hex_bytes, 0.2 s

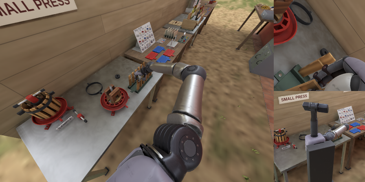R 8 566 557, 0 100 0, -83 0 56, 4, tips 13 30 105, 20 46 105, 6 45 105, -8 34 52. Base. Head -40 52. Camera 713, 0 79 61, 100 0 0

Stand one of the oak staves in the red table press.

80280580D800800800FFF8008008008008008008008008008008007E4800800800800800
